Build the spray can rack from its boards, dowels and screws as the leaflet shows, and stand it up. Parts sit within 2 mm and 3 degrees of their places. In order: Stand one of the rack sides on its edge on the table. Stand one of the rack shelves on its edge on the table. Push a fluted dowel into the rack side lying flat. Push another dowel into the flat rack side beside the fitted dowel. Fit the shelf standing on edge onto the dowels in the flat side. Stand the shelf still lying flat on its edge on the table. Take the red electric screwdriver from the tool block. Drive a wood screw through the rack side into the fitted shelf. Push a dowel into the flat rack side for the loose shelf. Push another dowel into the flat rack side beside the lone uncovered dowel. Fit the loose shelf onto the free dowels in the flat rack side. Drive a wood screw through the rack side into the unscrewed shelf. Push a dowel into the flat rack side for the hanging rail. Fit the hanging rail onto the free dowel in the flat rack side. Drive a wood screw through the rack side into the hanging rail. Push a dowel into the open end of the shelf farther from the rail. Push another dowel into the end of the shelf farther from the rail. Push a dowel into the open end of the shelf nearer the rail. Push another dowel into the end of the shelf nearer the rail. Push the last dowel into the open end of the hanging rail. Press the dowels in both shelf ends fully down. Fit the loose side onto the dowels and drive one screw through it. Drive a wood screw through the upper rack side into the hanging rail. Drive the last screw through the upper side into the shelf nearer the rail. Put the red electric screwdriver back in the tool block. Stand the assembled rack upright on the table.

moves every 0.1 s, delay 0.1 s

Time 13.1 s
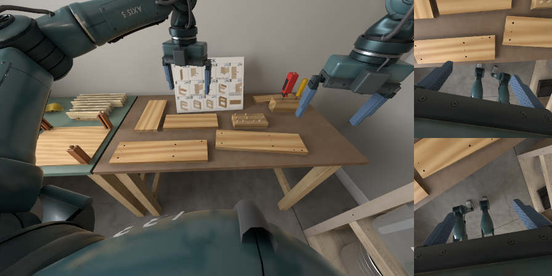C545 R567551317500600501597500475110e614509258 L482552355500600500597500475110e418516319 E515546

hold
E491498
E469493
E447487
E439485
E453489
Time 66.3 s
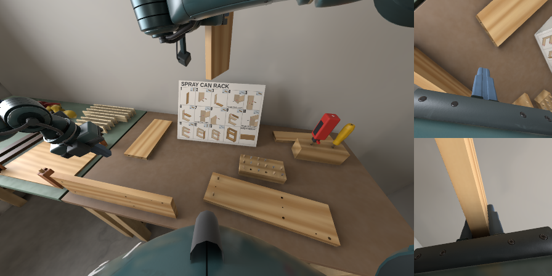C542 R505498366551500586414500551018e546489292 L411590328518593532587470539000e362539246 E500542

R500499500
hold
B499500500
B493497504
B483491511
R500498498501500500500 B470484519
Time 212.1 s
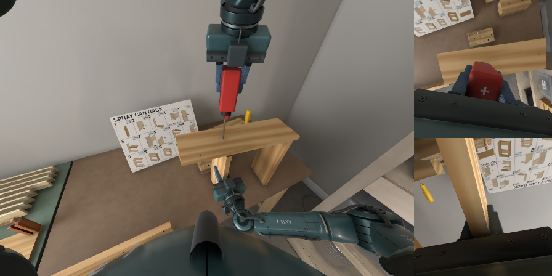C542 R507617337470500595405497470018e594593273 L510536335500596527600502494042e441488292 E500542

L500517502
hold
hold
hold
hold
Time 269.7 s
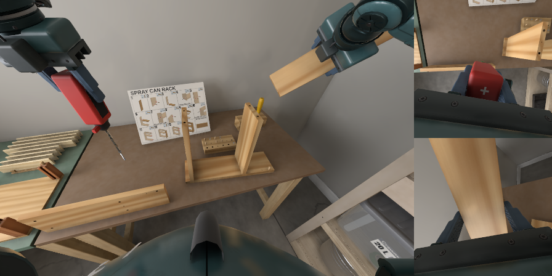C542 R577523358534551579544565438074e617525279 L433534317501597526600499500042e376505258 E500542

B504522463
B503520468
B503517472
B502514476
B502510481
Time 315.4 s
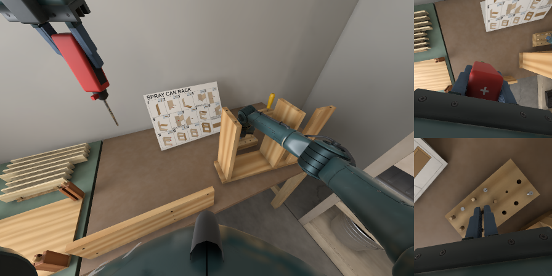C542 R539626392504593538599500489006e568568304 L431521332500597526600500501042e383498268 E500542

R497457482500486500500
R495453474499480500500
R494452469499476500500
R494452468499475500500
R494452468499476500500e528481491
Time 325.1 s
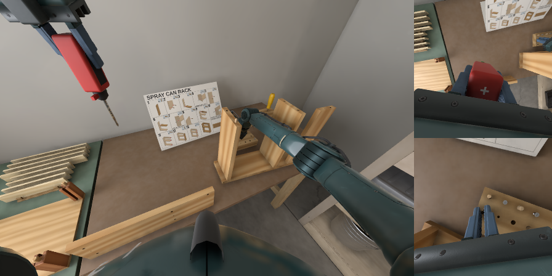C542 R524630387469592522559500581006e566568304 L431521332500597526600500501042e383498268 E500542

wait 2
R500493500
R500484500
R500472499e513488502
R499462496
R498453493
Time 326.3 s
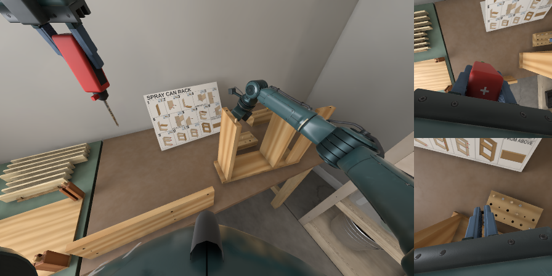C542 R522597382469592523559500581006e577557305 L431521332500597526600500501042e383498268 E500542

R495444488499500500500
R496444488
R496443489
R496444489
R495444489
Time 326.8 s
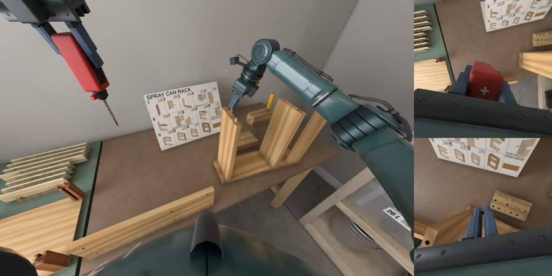C542 R520567376470593522559500581006e578544307 L431521332500597526600500501042e383498268 E500542

R495448487e495470501
R493462482
R492479477
R490498473
R490511470
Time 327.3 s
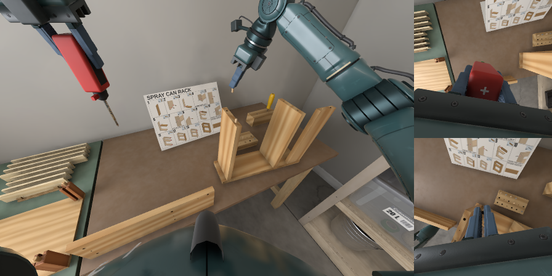C542 R517546368470593522559500581006e578533307 L431521332500597526600500501042e383498268 E500542

R491518473
R492517478
R494512485
R496507490
hold
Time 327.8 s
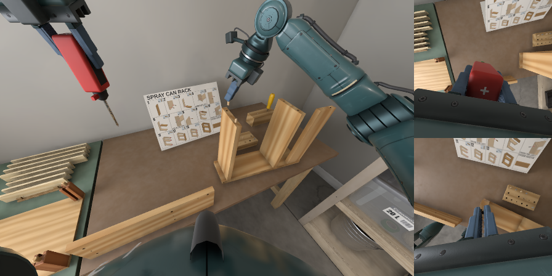C542 R513552355470593523559500581006e583539305 L431521332500597526600500501042e383498268 E500542

hold
R500500500
hold
R500501500
R500505499
R499510499
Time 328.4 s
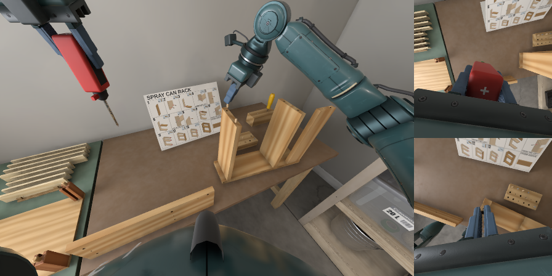C542 R512553354470593522559500581006e583540305 L431521332500597526600500501042e383498268 E500542

R499510499
R500508500
hold
hold
hold
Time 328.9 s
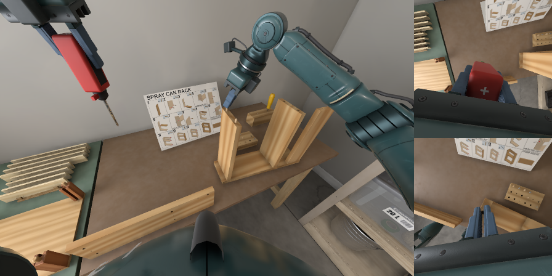C542 R512557354470593522559500581006e584542305 L431521332500597526600500501042e383498268 E500542

R500504499
R500507500
R500505500
R500502500499500499510
R499502500499500499507
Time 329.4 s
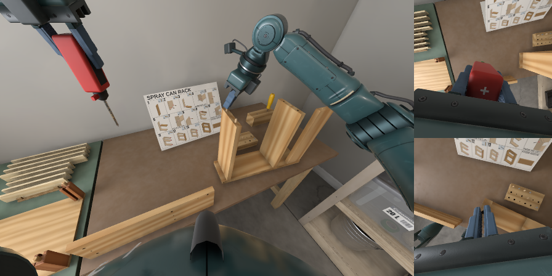C542 R512558354469592523559500581007e584543304 L431521332500597526600500501042e383498268 E500542

hold
hold
R501498499
R501492499
R501486500
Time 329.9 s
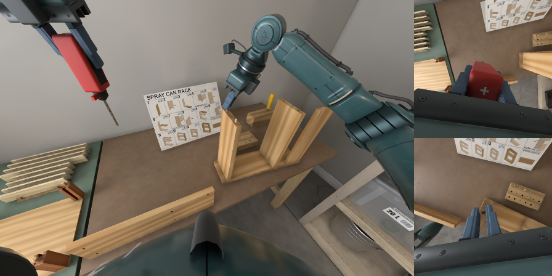C542 R512558354470593522559500581013e584542305 L431521332500597526600500501042e383498268 E500542

R500488500
hold
hold
R500500500500500500487
hold
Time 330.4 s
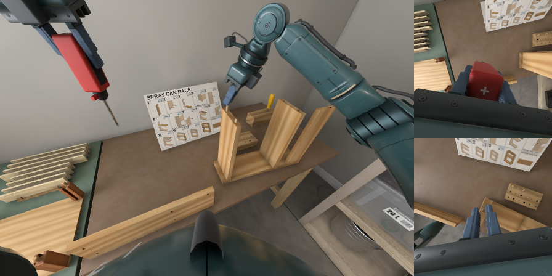C542 R512554354470593522559500581013e583540305 L431521332500597526600500501042e383498268 E500542

hold
hold
R500501500
R500506500
R500513500
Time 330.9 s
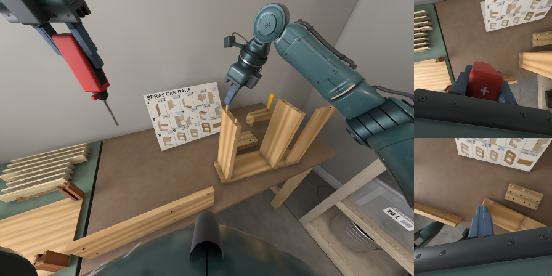C542 R512554354470593522559500581000e583540305 L431521332500597526600500501042e383498268 E500542

R501516500
R501520500
R501524500e506508497
R501527500e505510497
R501526500
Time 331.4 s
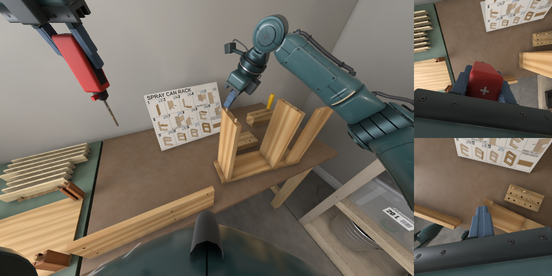C542 R512557354468592525559499581000e585542305 L431521332500597526600500501042e383498269 E500542

hold
hold
hold
R500515501
R501507501497500498519
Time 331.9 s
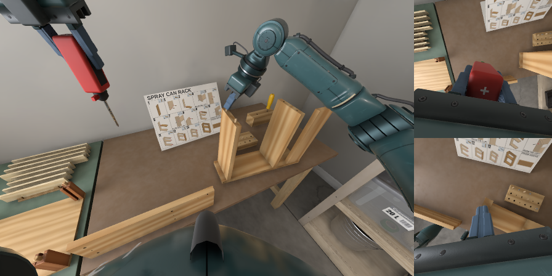C542 R512559354468591525559499581000e586544305 L431521332500597526600500501042e383499269 E500542

R503495503497501498500
R510484506498504499500
R524478512500509500500
R537485518500514500500
R537505523500516500500
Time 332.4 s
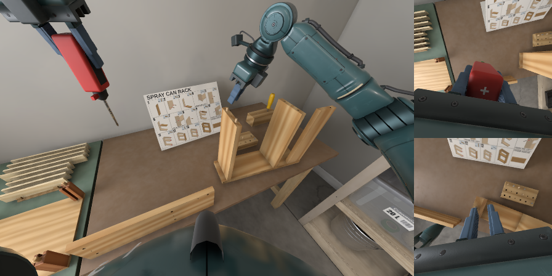C542 R519553357472593525566500575019e586540304 L431521332500597526600500501042e383498268 E500542

R528524524500517500500
R519540524500517500500
R515547523500517500500
R514551523500517499500e503519496
R514551523500517499500
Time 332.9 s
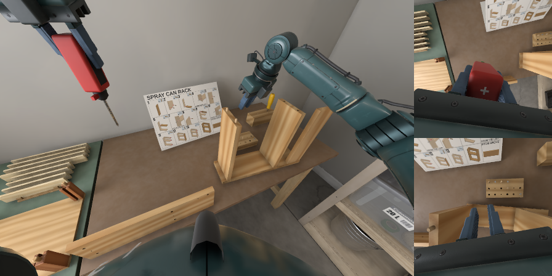C542 R531569369480593532585500552019e590546301 L431521332500597526600500501042e383498268 E500542

R513550523501517500500
R512551523501517500500
R513550522500517500500
R513550522500517500500
R514550523501517500500
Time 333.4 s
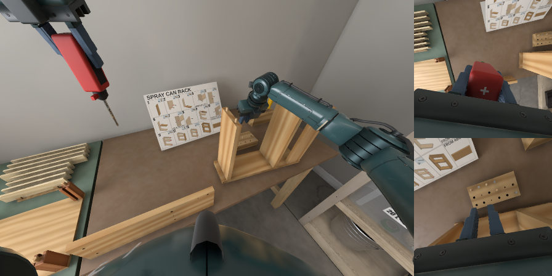C542 R538595382491593536597500524019e587555301 L431521332500597526600500501042e383498268 E500542

R513549522501516499500
R511544520500515499500
R510539517500513500500
R508531514501511500500
R507524511501508500500
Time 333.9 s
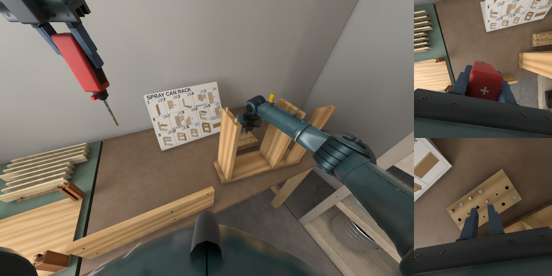C542 R544620393502593537600500495019e574564304 L431521332500597526600500501042e383498268 E500542

R504516507501506500500
R503510504
R501504502500502500500
hold
R499499500500500500500
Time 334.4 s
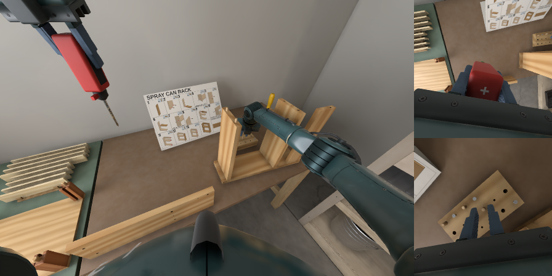C542 R545625395504593537599500489019e570565304 L431521332500597526600500501042e383498268 E500542

hold
R500501500
R501506501
R501512502
R500514501
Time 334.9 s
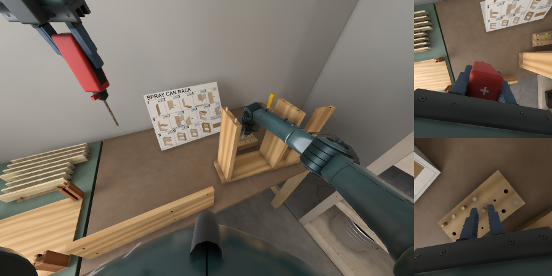C542 R545626395504593537599500489019e569566305 L431521332500597526600500501042e383498268 E500542

R500511500
R500506500
hold
hold
R500500500501500500481
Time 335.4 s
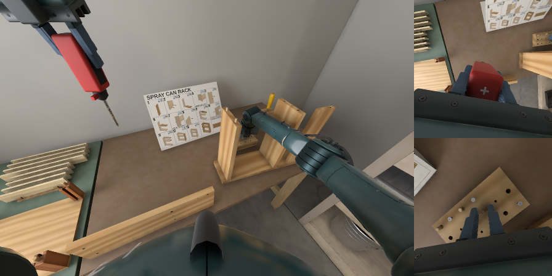C542 R545630396504593537599500489019e567567304 L431521332500597526600500501042e383498268 E500542

hold
hold
hold
hold
hold
R500493500e504494501 L500500501
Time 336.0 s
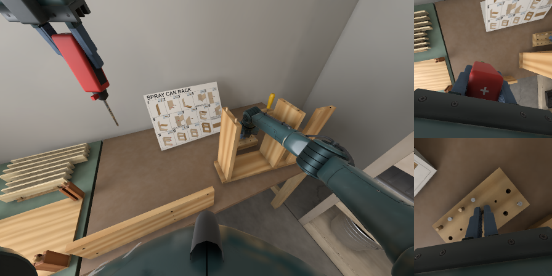C542 R545630396504592538599500489006e567567304 L431521332500597526600500501042e383498268 E500542

R500485499 L499500501
R500474495499499501500 L499500501
R500466490499498501500
R499458481500496500500
R499455471500494500500
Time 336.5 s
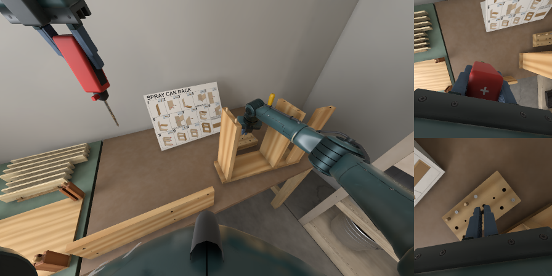C542 R545618393503593538600500491006e574564304 L430522332500597526600500501042e383499268 E500542

R499454466500493500500
R498454465499493500500e533485489
R498454466499493500500e528483490
R498454466499493500500e524483490
R498454466499493501500e520484491
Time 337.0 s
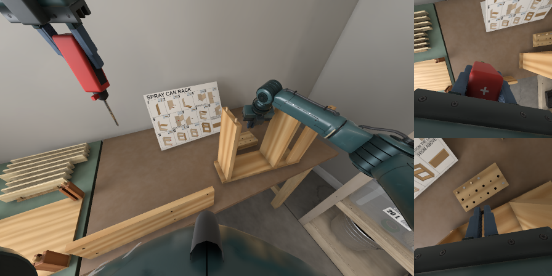C542 R545594375499592538600500503006e592558298 L430521332500597526600500501042e383499268 E500542

R498454466499494501500e517484492
R498454466499494500500e515482493
R498453466499493500500
R498453466499493500500
R499454466500493500500
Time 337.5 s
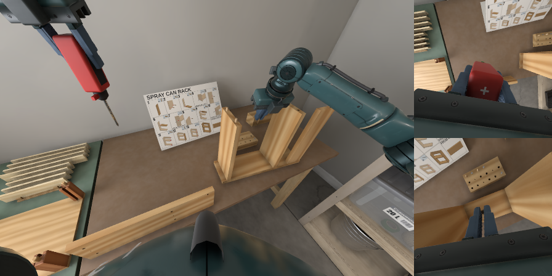C542 R544571358494593537599500515006e601549293 L430521332500597526600500501042e383499268 E500542

R503458470500493500500
R507463476499493500500e512479491
R516470485499493500500e515478487 Le500499499
R524479493499493500500e517487484
R533491504500493501500e516496482
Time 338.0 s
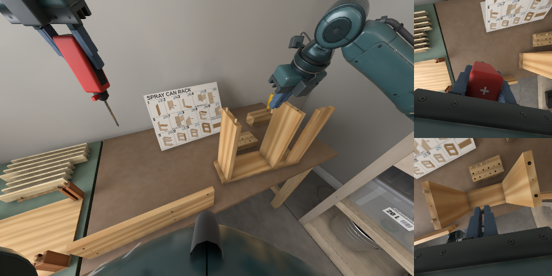C542 R549552345490593536596499527006e608539289 L430522332500597526600500501042e383498268 E500542

R540498512500493501500e515502484
R543503516500494500500e513505486
R540505516500495499500e510503488
R533505514501496499500
R526504511501497500500
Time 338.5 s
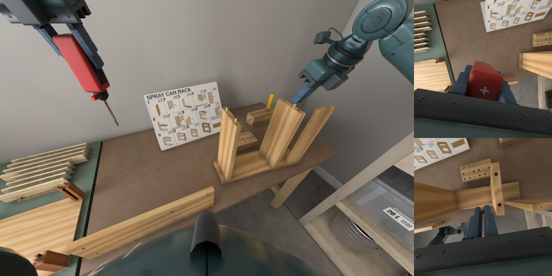C542 R570552352486593535592500538006e615539280 L430521332500597526600500501042e383498268 E500542

R517503508500498500500
R511502505
R505501502
hold
hold
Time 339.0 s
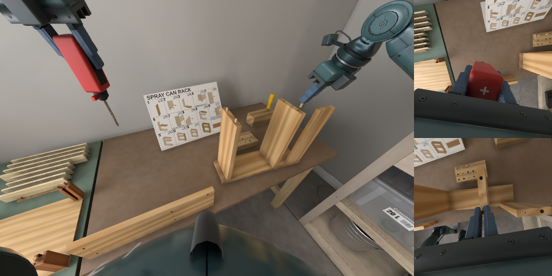C542 R575553355485593534592500540006e616540279 L430521332500597526600500501042e383498268 E500542

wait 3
L501499500
L501499501
hold
L500499500
hold
R500501500
R499505501
